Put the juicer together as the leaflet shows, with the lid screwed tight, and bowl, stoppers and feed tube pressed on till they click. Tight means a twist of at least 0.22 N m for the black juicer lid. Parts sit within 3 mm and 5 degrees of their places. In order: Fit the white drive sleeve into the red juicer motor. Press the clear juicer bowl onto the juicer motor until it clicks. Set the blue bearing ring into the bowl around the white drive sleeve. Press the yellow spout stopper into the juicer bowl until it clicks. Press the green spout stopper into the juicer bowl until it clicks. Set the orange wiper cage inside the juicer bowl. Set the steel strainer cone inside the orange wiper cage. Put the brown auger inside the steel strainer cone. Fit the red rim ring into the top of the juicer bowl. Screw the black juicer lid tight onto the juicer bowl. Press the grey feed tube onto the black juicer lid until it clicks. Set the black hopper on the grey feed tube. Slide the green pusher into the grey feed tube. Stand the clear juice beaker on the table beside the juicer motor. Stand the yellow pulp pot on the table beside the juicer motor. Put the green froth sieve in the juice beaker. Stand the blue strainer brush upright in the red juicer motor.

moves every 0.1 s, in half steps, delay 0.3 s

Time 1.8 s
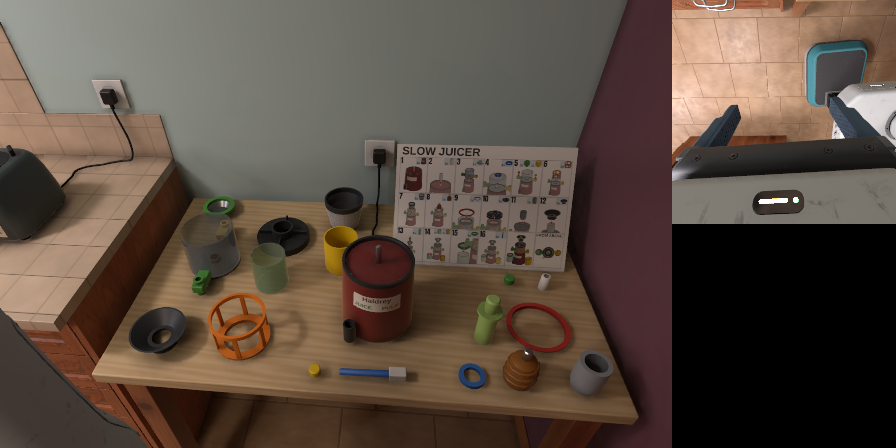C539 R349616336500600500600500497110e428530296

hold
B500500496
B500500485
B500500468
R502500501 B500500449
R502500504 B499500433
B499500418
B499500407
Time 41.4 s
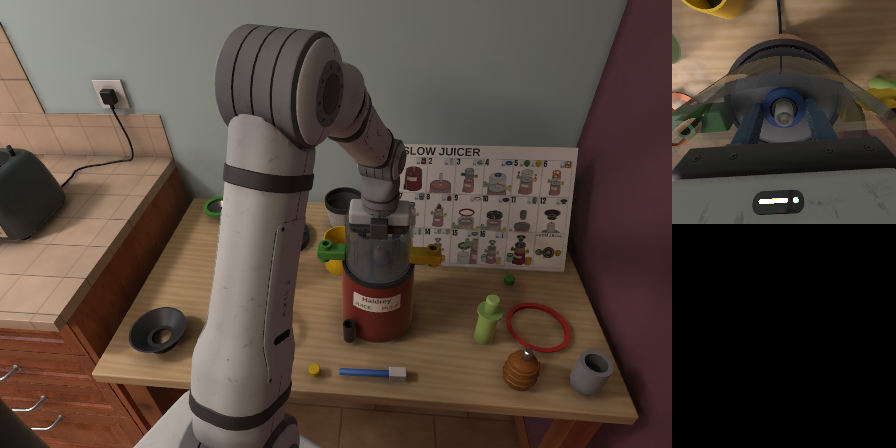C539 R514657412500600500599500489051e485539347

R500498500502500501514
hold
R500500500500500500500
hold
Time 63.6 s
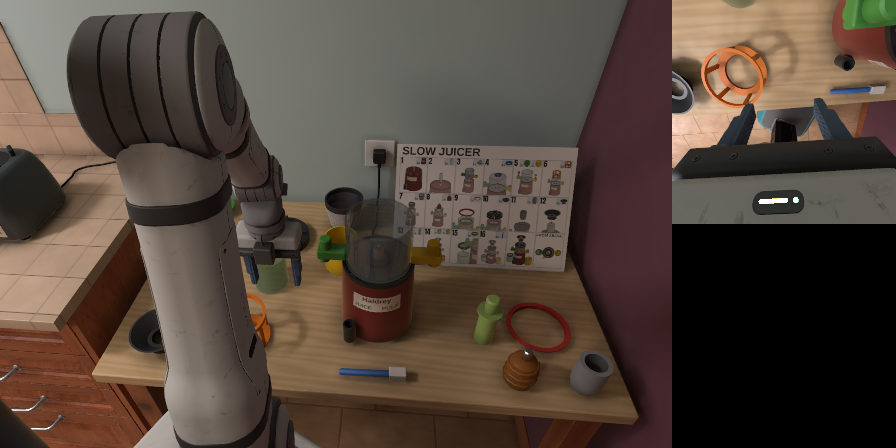C539 R462655394500600500599500489071e466530329

R444560516
R467544511
R485526507
R496512502
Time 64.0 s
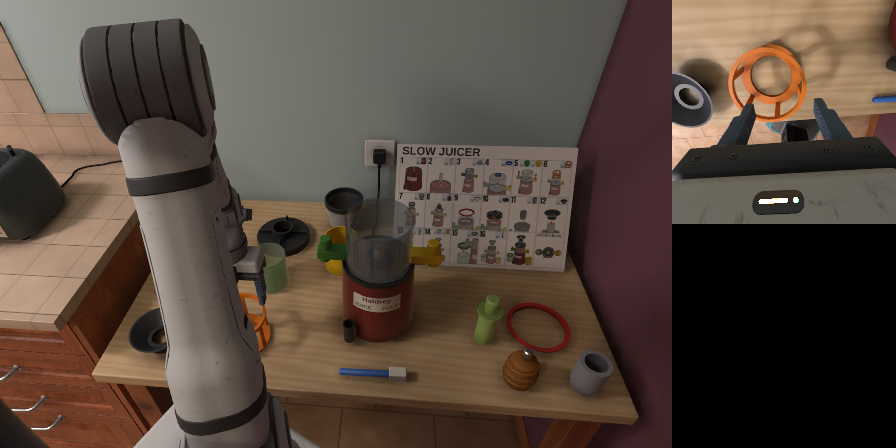C539 R444671397500600500599500489071e457537345

hold
hold
hold
R502514501
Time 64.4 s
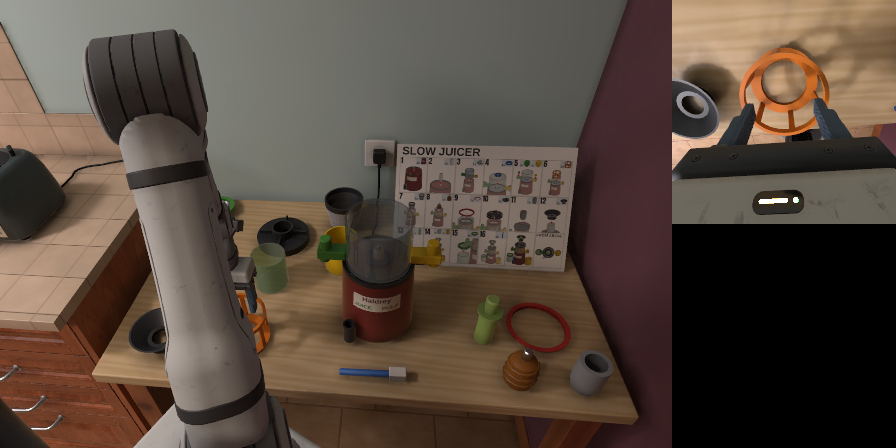C539 R439678398500600500599500489071e453540352

R502528501501500498504
R502534501
R500528500500500500500
R500518500
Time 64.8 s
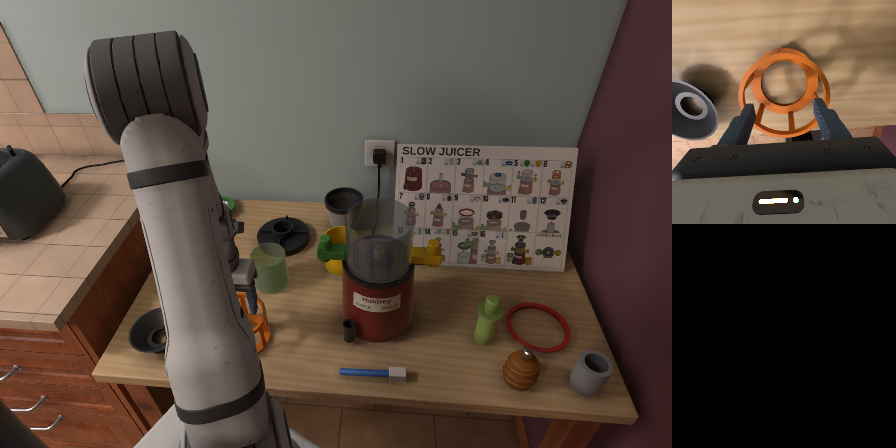C539 R439679398500600500599500489071e453541352

R500508500500500500516
R500504500
hold
hold
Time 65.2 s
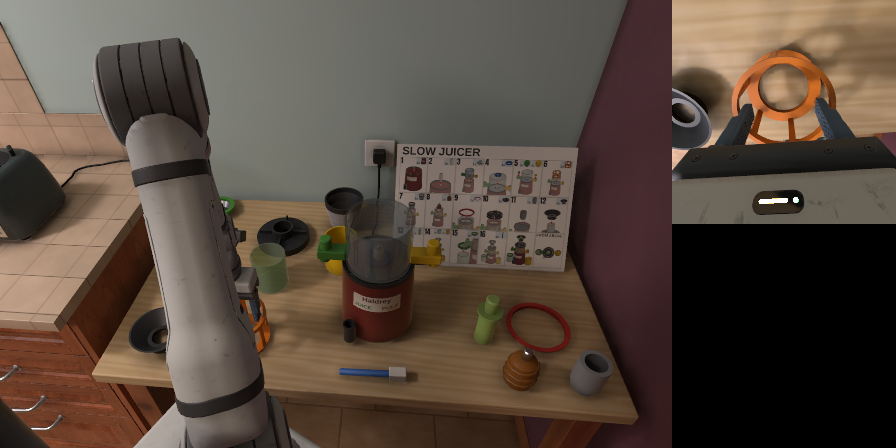C539 R440685399500600500599500489080e452544357

R500484500
R500462500
R503426500
R504398501
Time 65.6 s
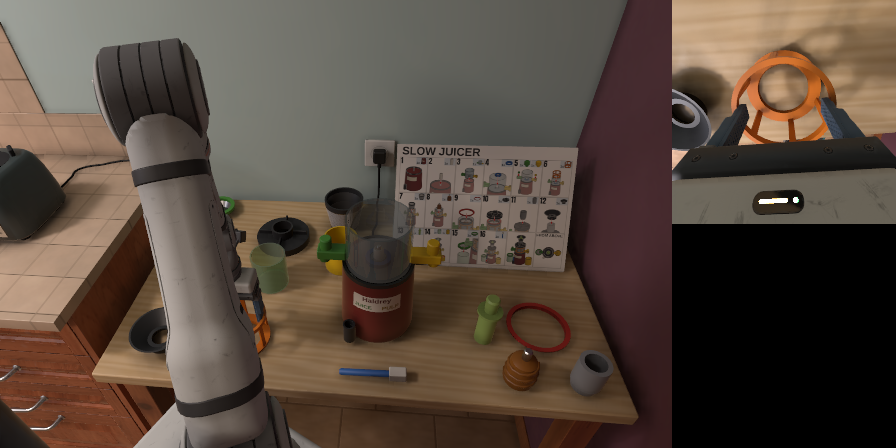C539 R440685398500600500599500489089e451544358

R509380501
R512374501
R518372503
R525374506
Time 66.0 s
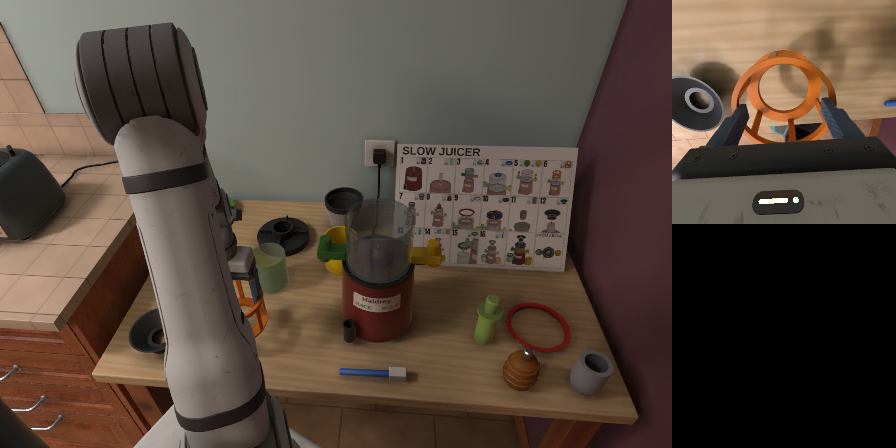C539 R440668399500600501599500489089e455537346

R536376509
R545380510
R556386511
R569394513
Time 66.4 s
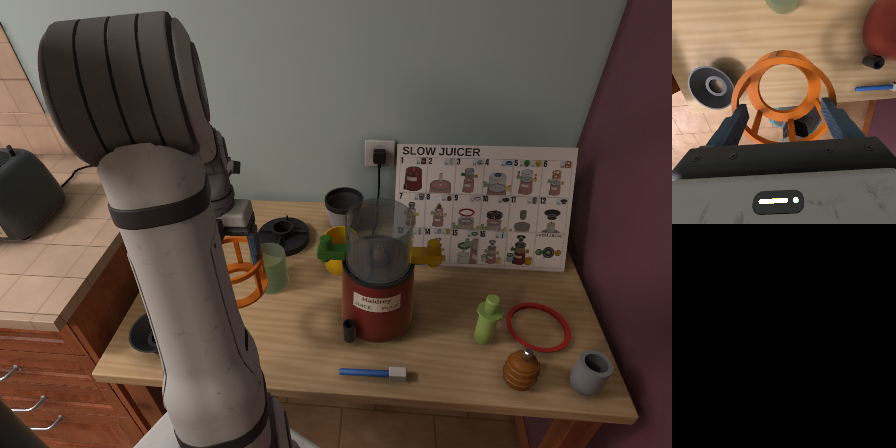C539 R445641399500600501599500490089e462530327

R584408517
R599422520
R611440524
R618458524
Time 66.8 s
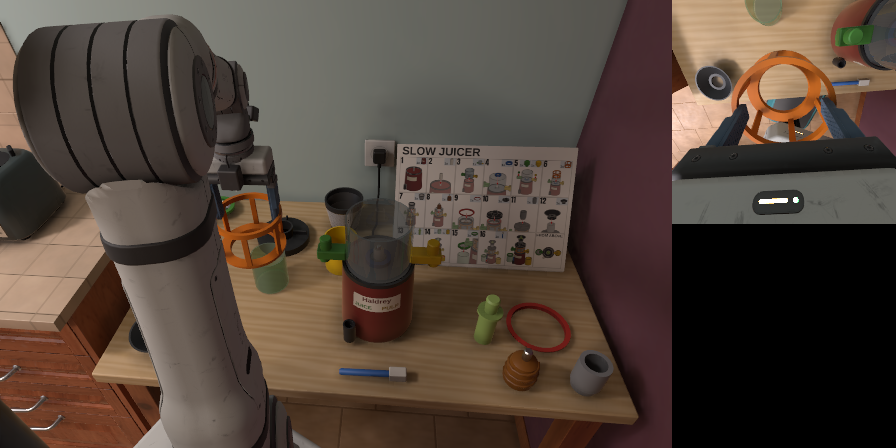C539 R455620401500600501599500490089e466528315

R623472525
R626480525
R623490525
R616502525
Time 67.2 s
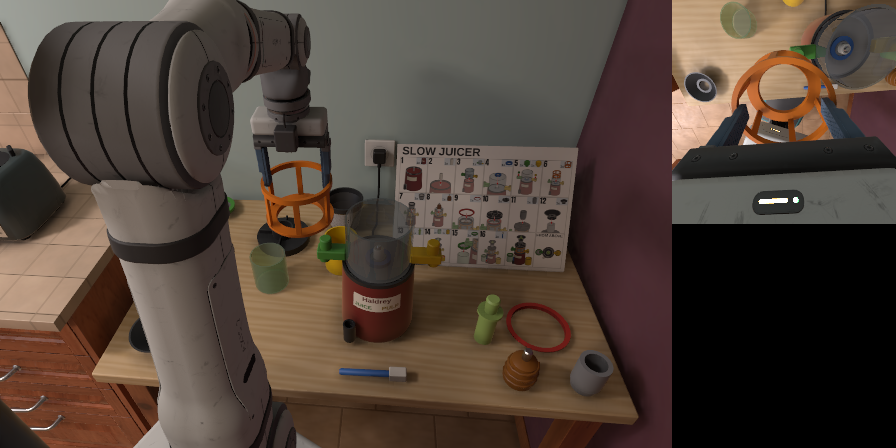C539 R481605406499600501599501490089e468528315

R596520521
R575536515
R545540510
R518534506
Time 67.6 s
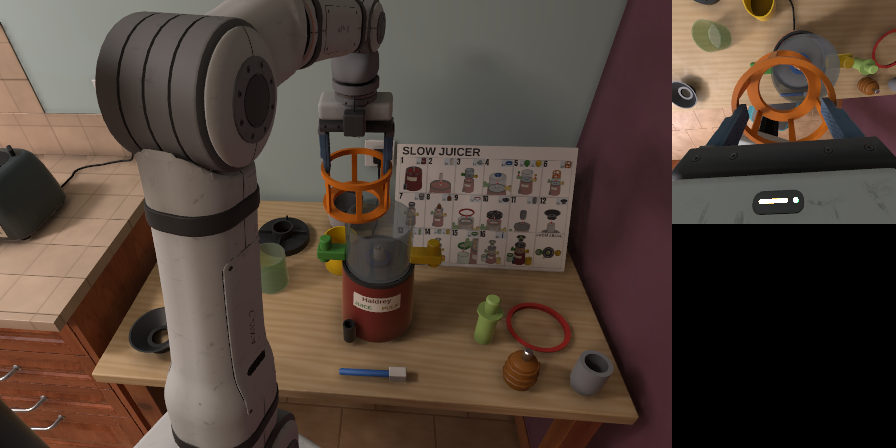C539 R506603411499600501599501490089e474530324

R502520501501500498500
hold
hold
hold
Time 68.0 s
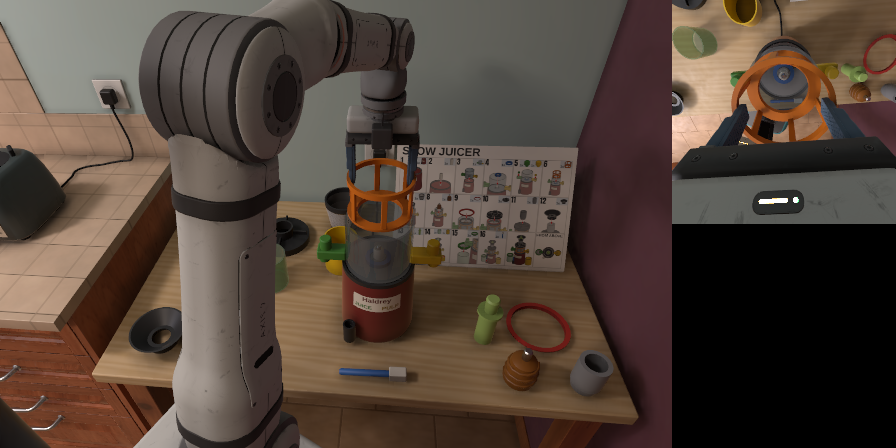C539 R514611413500600501599500490089e478531329

R500506500
R501514498
R501520498
R500522500
R500526500
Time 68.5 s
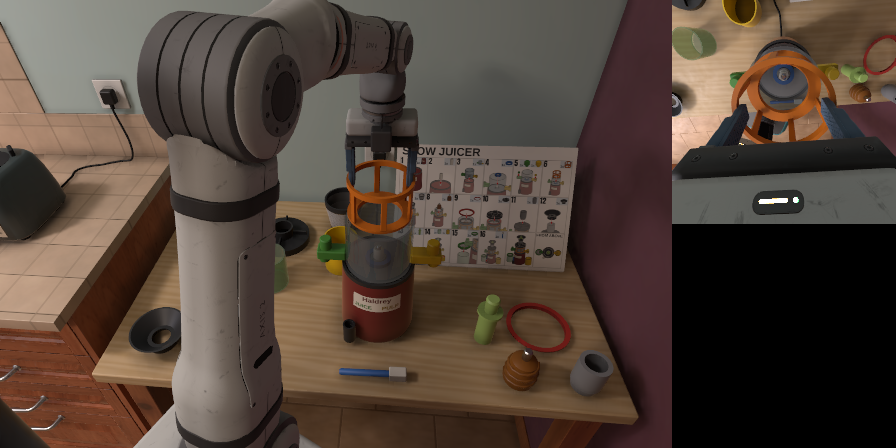C539 R514611413500600501599500490089e478531329

R500536500
R500550500
R500562500
R500570500
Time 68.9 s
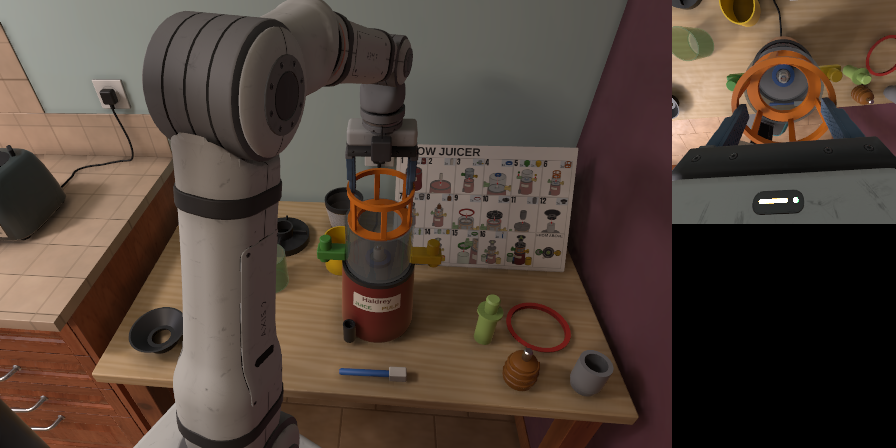C539 R514616412500600501599500490089e478532330

R500570500
R500558500
R500544500
R500530497
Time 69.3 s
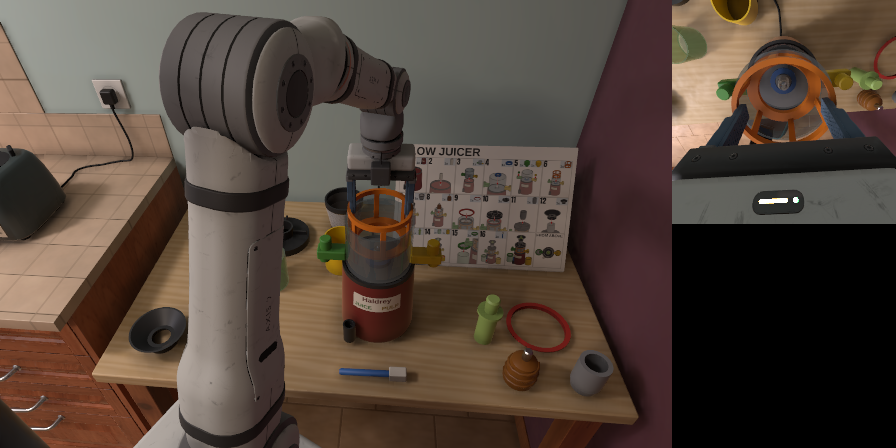C539 R514629413500600501599500490089e480533334

R500520497
R500510500
R500502500
hold
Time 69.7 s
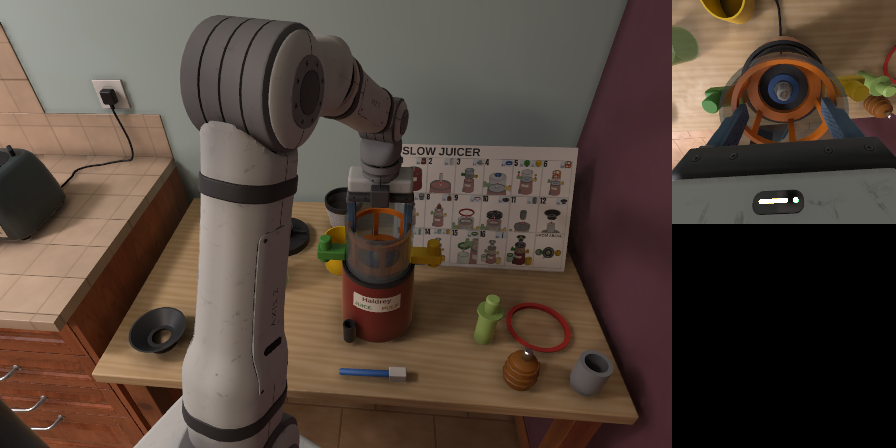C539 R514639412500600501599500489089e482534338

hold
R500500500500500500490
R500500500500500500490
R500500500500500500490
R500500500500500500490
hold
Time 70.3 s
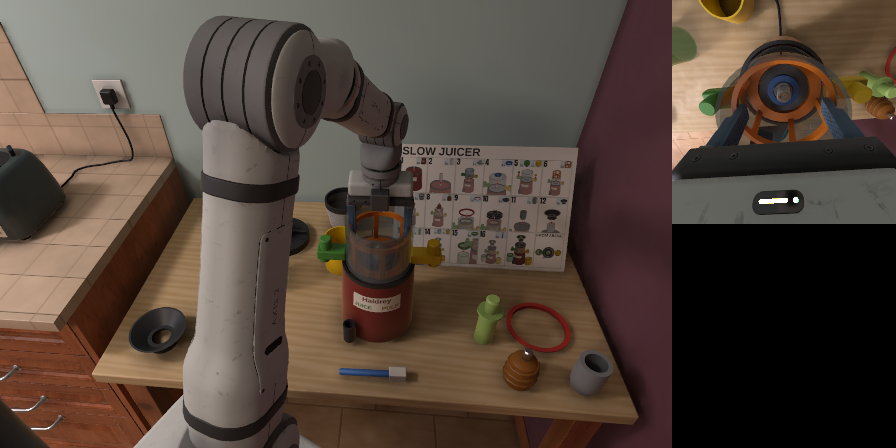C539 R514641412500600501599500489089e482535339

hold
R500490500
R500472500
R500448500
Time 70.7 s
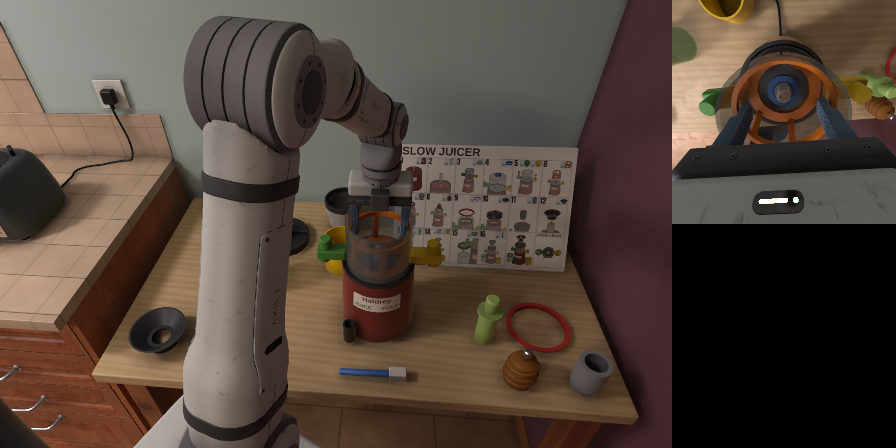C539 R514641412500600501599500489078e482535339

R500422500
R497422515
R491444540
R483482571498500499484
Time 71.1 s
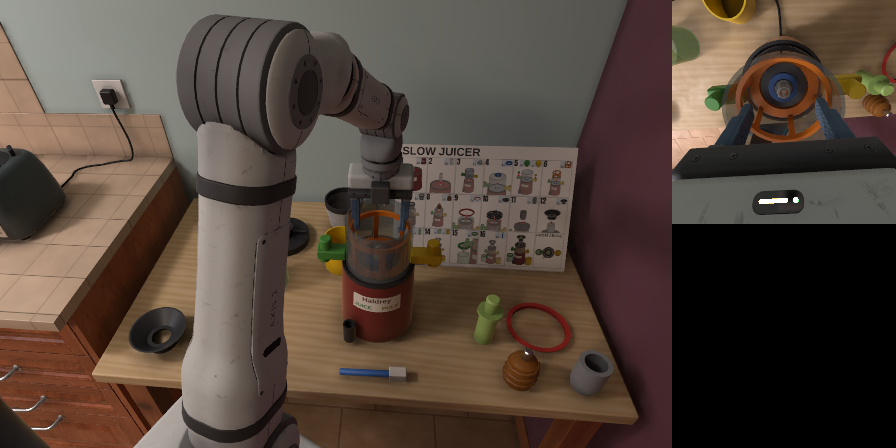C539 R514635413500600501599500490075e481534337

R477516600
R475540613
R475554616502500501500
R475562616502500501500
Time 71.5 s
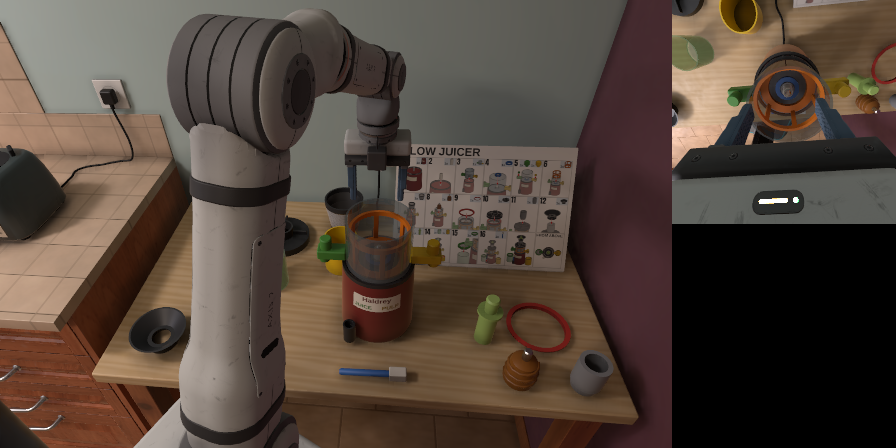C539 R512623420501600501599499490072e480534339

R475566616
R475568616
R475568613
R474570610
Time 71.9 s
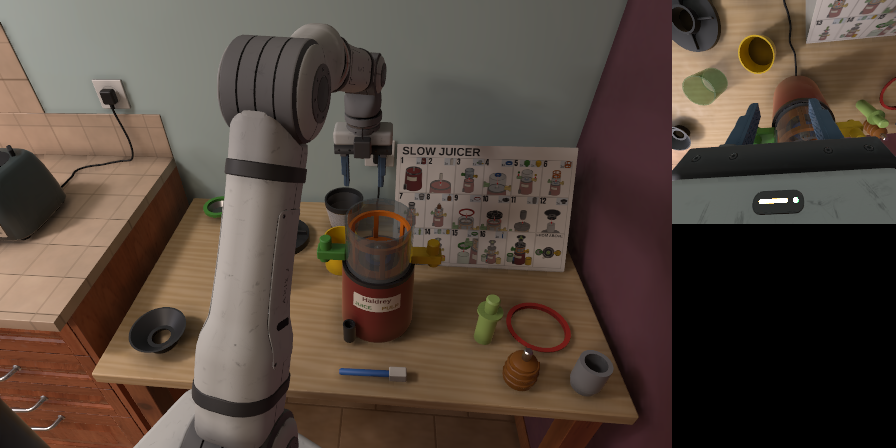C539 R507633444500600500599500489059e483545360

R475574608
R477576602
R481574590
R485574575
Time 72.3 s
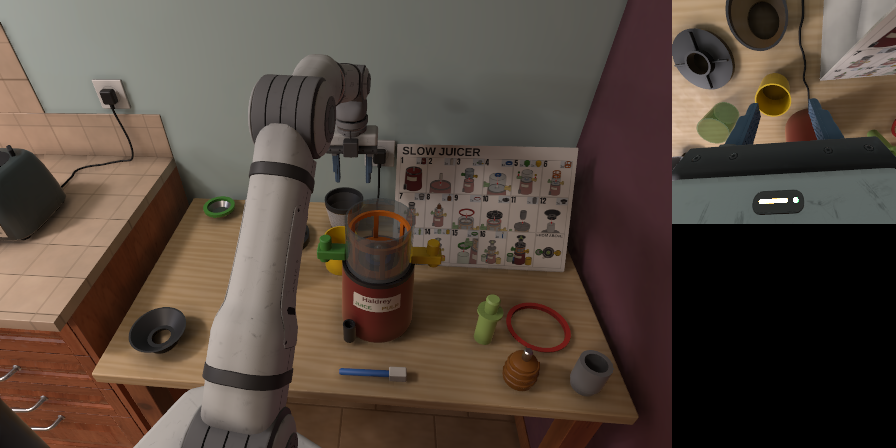C539 R502645465500600500599500490059e483564381

R488574561
R493566540
R496550519
R497528508
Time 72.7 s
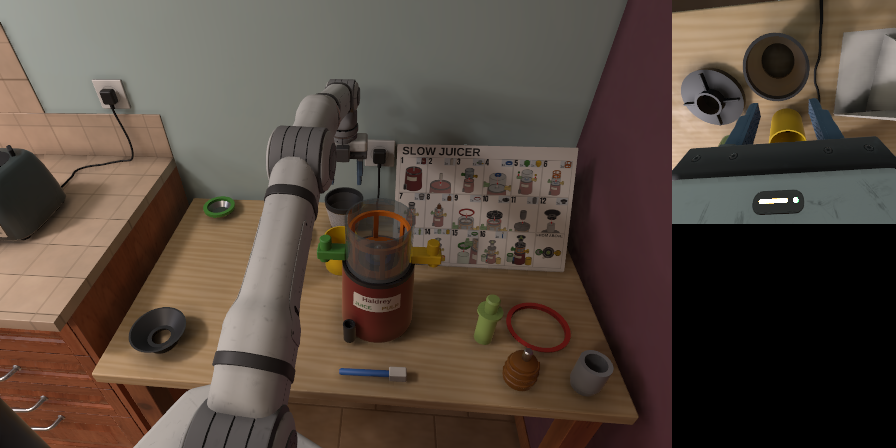C539 R498663488500600500599500490059e482591397

hold
hold
hold
hold
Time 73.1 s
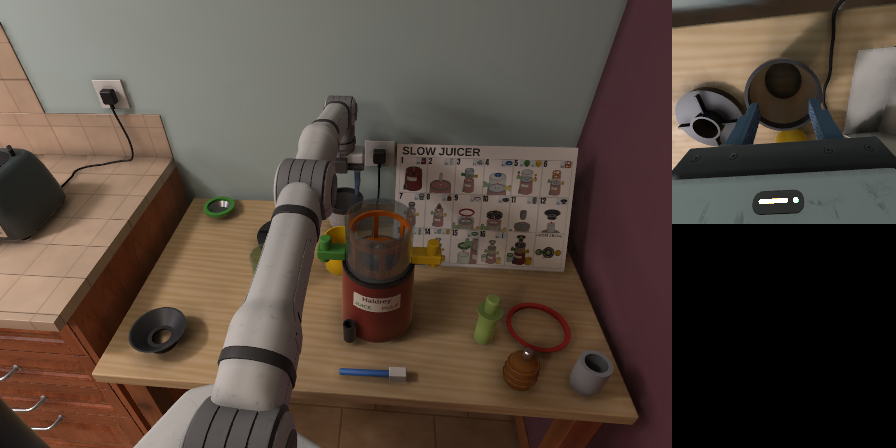C539 R496674493500600500599500490059e482606402

hold
R501514498
R501526498499500502504
R501532498
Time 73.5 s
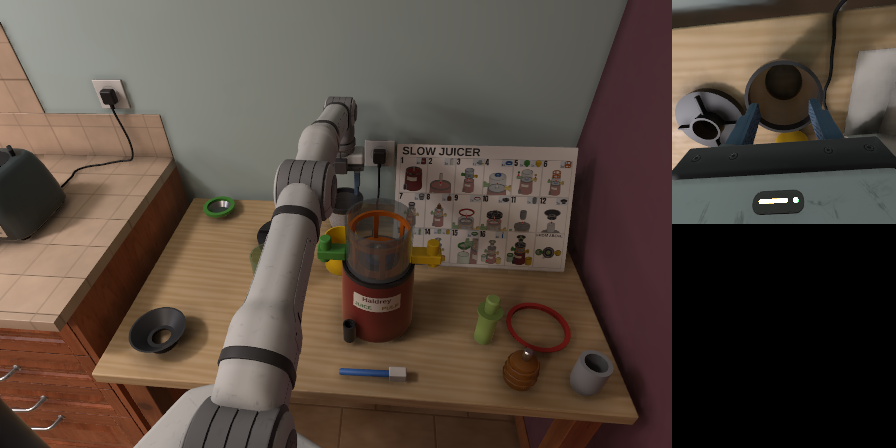C539 R496674493500600501599500490059e482606402

R500528500
R498516499
R500506500502500501516
R500502500
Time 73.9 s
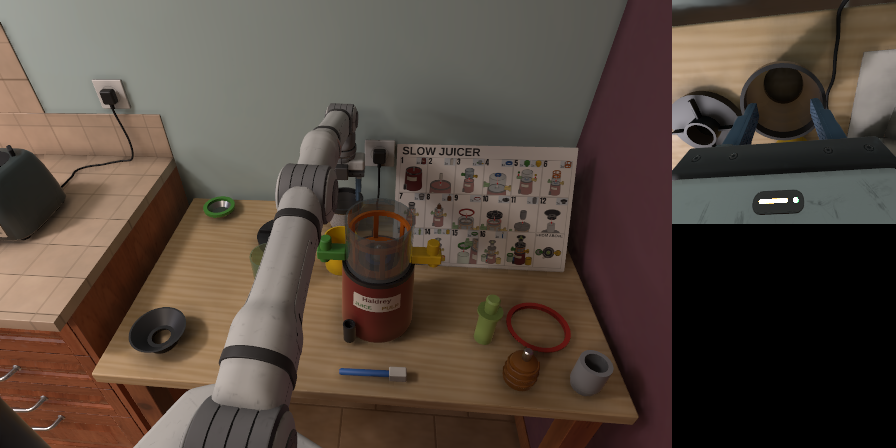C539 R497678493500600500599500490063e482609402

hold
hold
R500484500
R500462500
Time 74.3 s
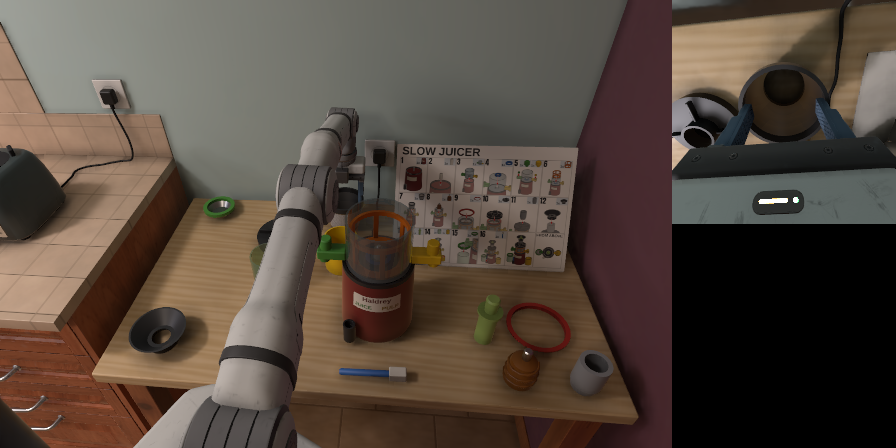C539 R497681493499600501599501490076e483609402

R500426497
R500400493
R502380487
R504374481
R507374470
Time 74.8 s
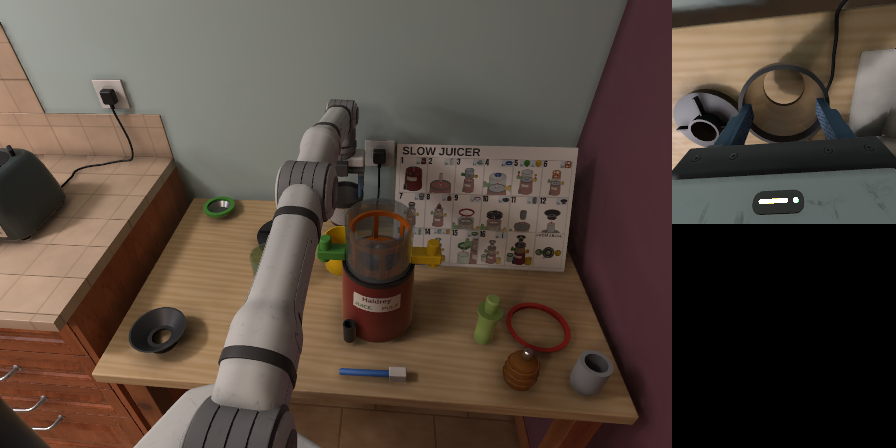C539 R497673493499600500599501490077e483606402

R510378463
R512382449
R514388436
R515398422
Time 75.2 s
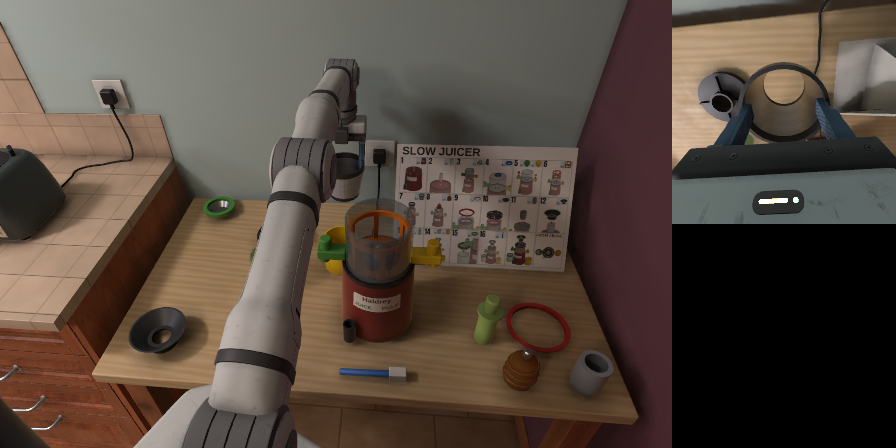C539 R497648489499600501599501490077e483592397

R519410410
R521424399
R525434392
R525444387
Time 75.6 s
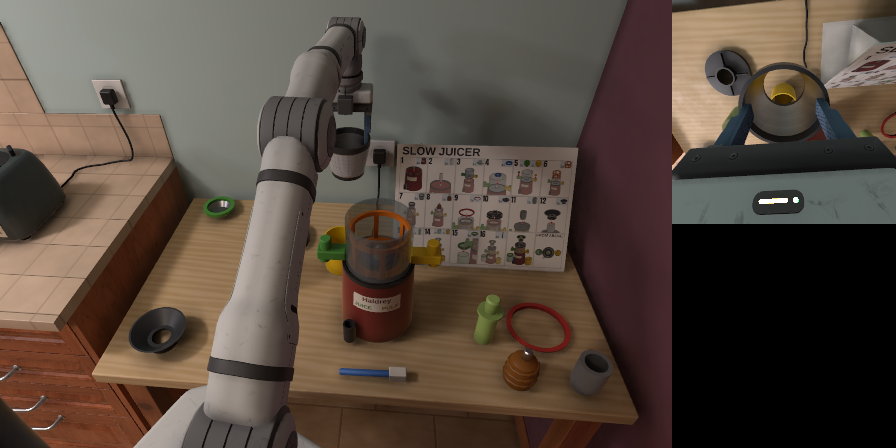C539 R500624476499600501599501490077e483569385

R526450383
R526456383
R526458383
R526466386
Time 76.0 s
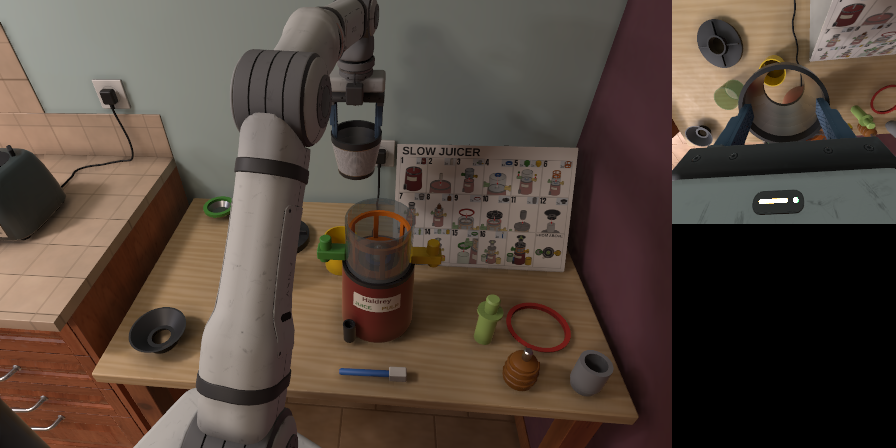C539 R505610454499600501599501490077e482548363

R526478390
R522500405
R517522426
R510550455
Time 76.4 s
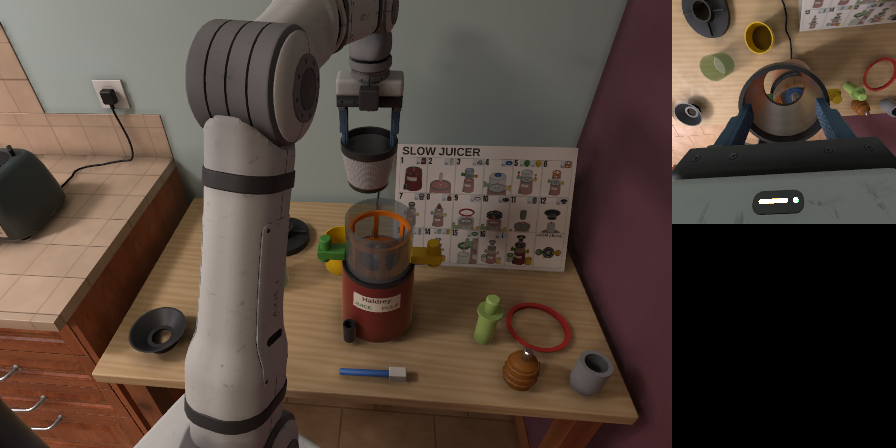C539 R510602429499600501599501490077e480535341

R506572482
R502584497
R500580500
R500560500
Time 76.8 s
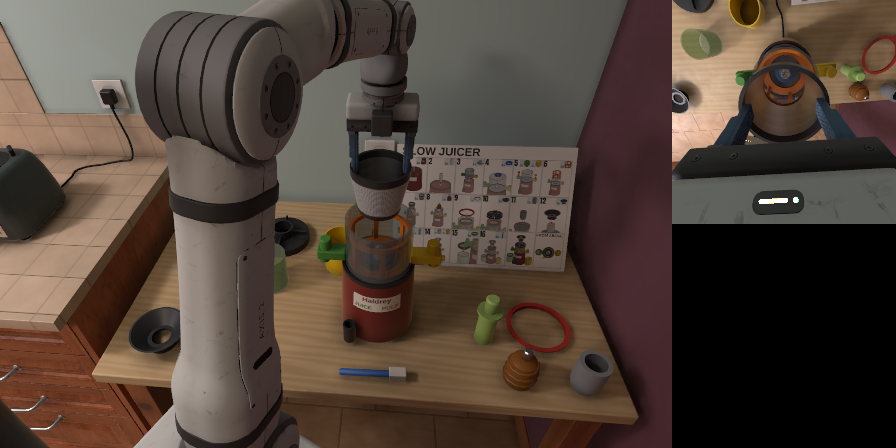C539 R514606413499600501599501490077e478531329

R500538500
R500518500
hold
hold
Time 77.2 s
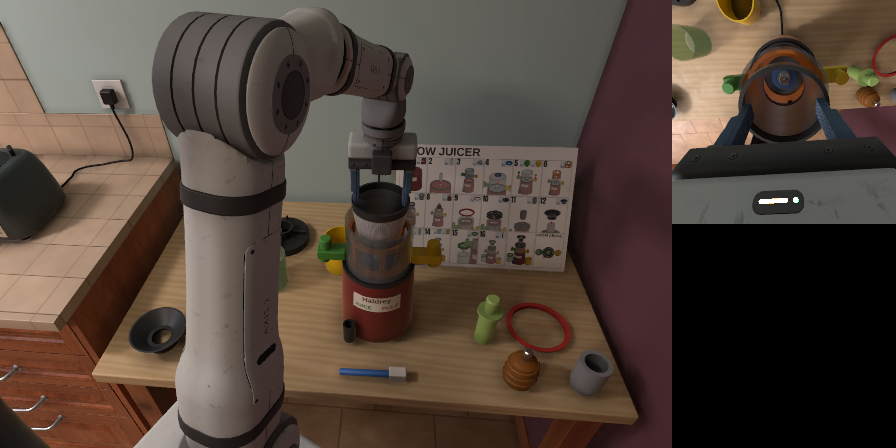C539 R514623412499600501599501490077e479532332

hold
hold
hold
hold
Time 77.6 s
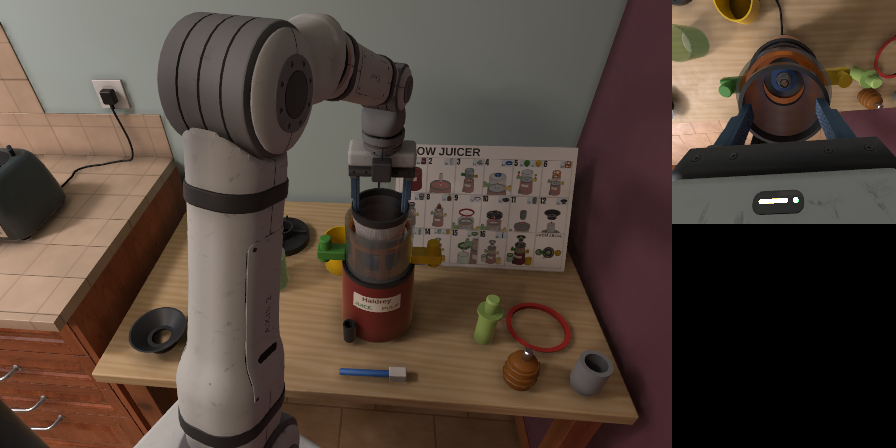C539 R514625412499600501599501490077e480532333

R500498500
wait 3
R498508499
R498520499
R500532500
R500538500
R501536498
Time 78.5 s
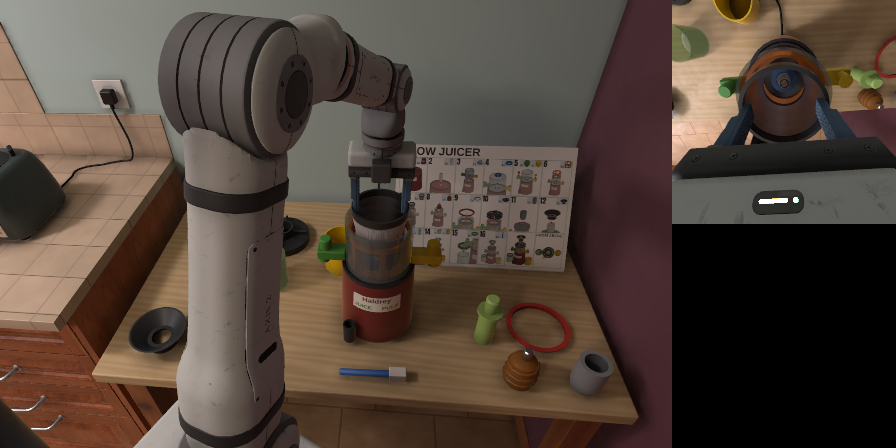C539 R514626412499600501599501489077e480532333

R500528500
R500520500
R498516499
R498510499
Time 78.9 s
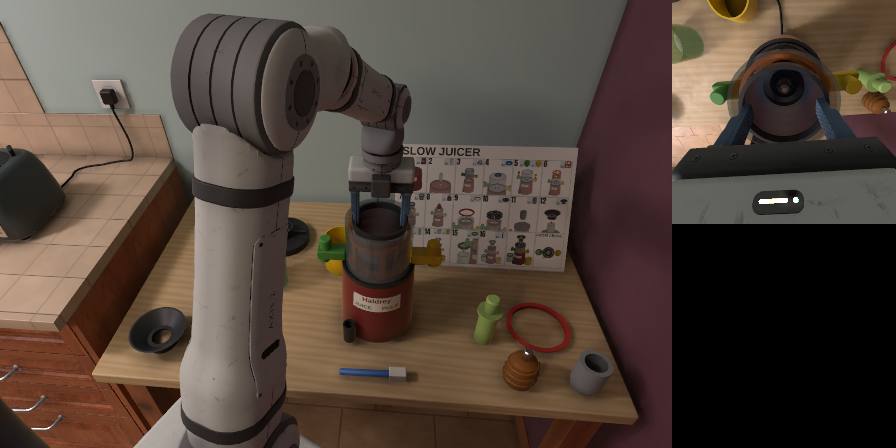C539 R514634412499600501599501489077e481533336

hold
R500500500
hold
hold
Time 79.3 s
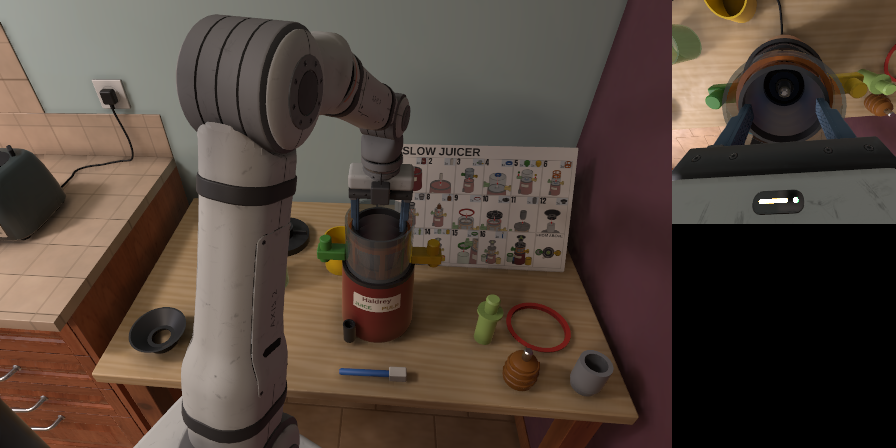C539 R514637412499600501599501489077e481534337

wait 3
R500502500
hold
hold
R500502500500500500490
R500502500500500500490
R500502500500500500490
R500502500500500500490
R500500500500500500496
hold
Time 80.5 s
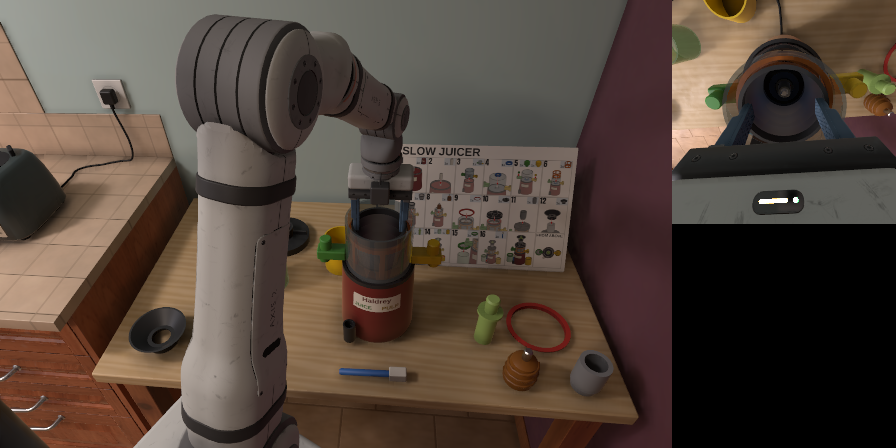C539 R514637412500600501599500489070e481534337

R500488500
R500472500
R504446498
R506416495
R523414485
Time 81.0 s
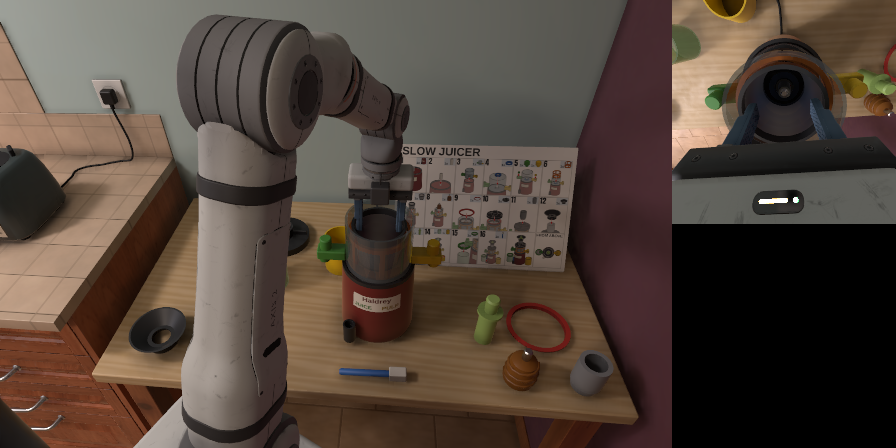C539 R514637412500600500599501489063e481534337

R550438469
R576478457500500500479
R596514443
R603542437
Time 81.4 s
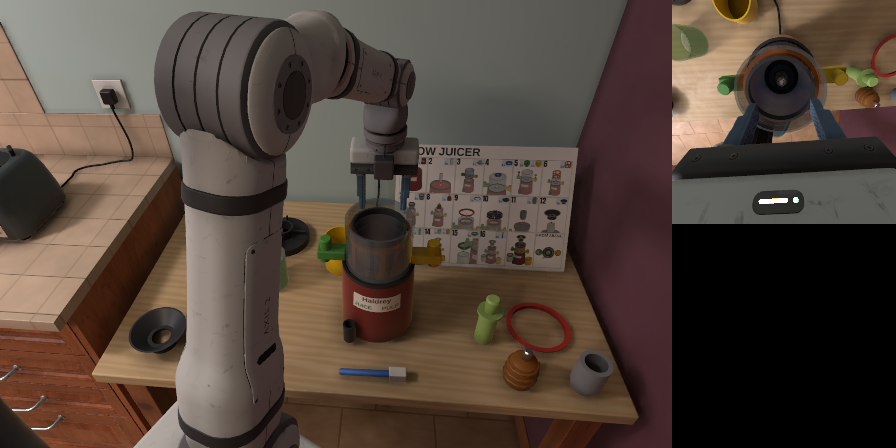C539 R516621411500600501599500489063e479532331

R602558438
R601566440
R601568440
R598572440
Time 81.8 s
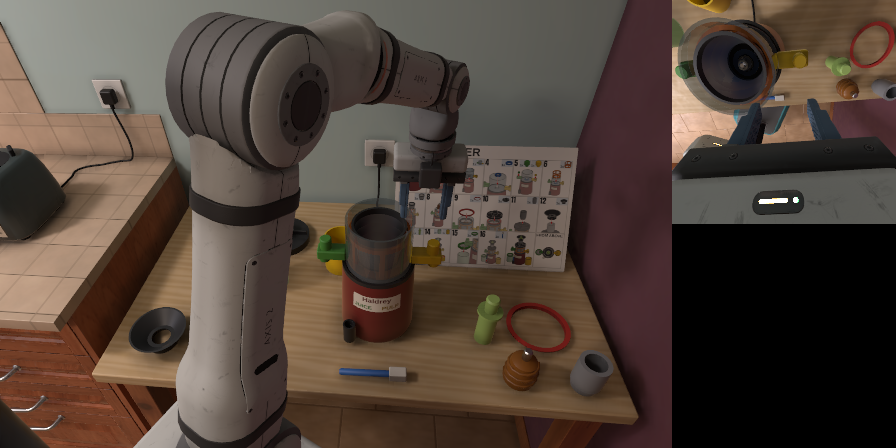C539 R534622400499600501599501489051e484532328

R597576442
R592580446
R587582449
R575584455
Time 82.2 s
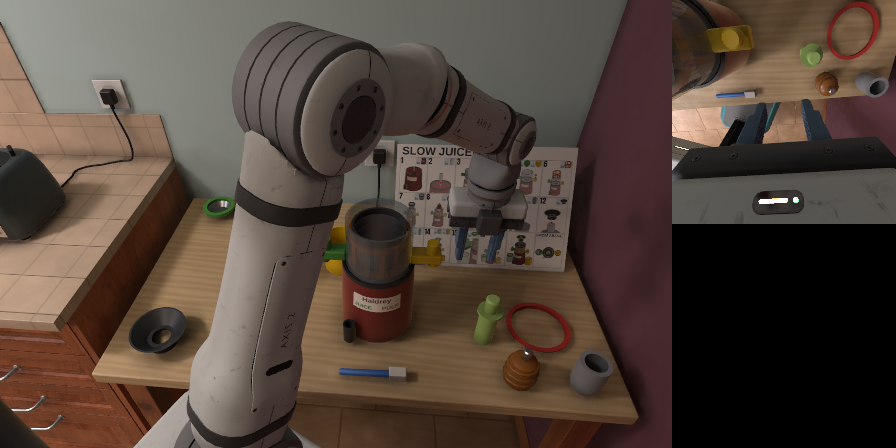C539 R555636387499600501599501489042e495535331

R559584464
R544584473
R533584482
R521572488
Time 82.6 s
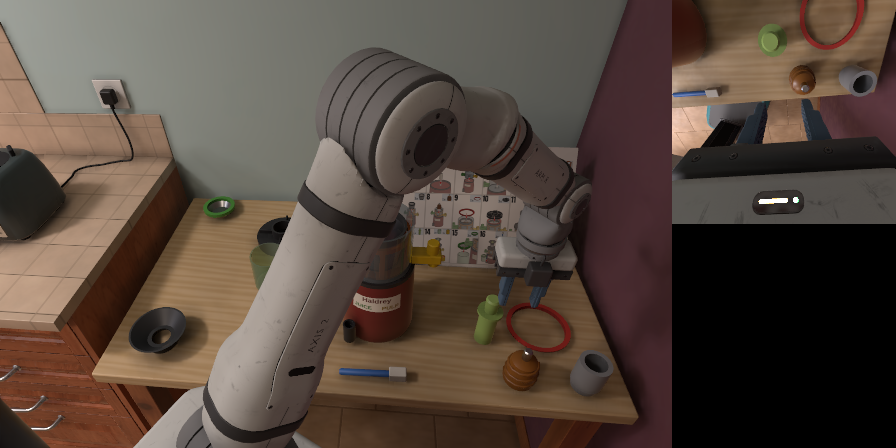C539 R573653376499600501599501489042e510542333

R510552493
R502530497
hold
hold
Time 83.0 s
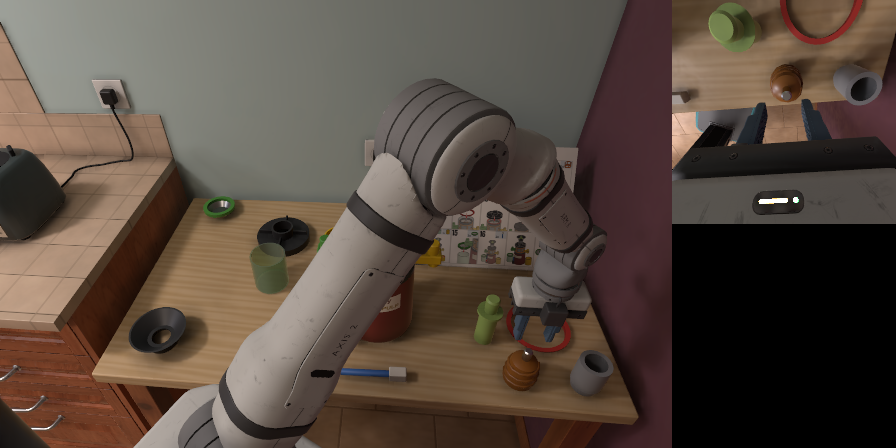C539 R581670372500600501599501489042e522550336

hold
hold
R500518500
R500538500500498500486
